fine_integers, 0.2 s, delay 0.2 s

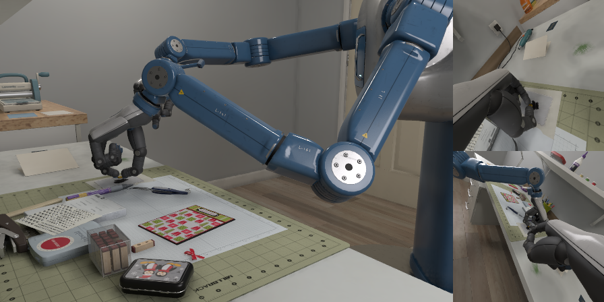R 784 176 104, 2 15 -99, 5 99 15, 0, tips 47 110 134, 41 156 172, 7 57 91, -14 53 84, -31 53 77. L 797 462 13, 3 0 -100, -100 -6 -3, 0, tips 24 -52 155, 26 -79 158, 9 -63 96, -14 -58 86, -31 -58 77. Camera 382 1313 284, 17 -96 -22, -99 -17 -1
78427,17634,10382,777,31205,2313,0,4660,11049,13439,4088,15557,17209,745,5712,9058,-1416,5348,8350,-3122,5297,7744,79671,46166,1339,-22712,21398,-275,0,2409,-5164,15518,2609,-7899,15797,894,-6256,9638,-1380,-5812,8563,-3053,-5762,7720

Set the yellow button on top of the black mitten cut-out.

78431,17622,10383,771,31210,2313,0,4659,11042,13434,4111,15539,17276,745,5670,9102,-1361,5320,8362,-3131,5290,7735,79771,46334,538,-22763,21443,-380,21,2437,-5572,15323,2680,-7449,15581,890,-6258,9628,-1395,-5837,8553,-3002,-5759,7699
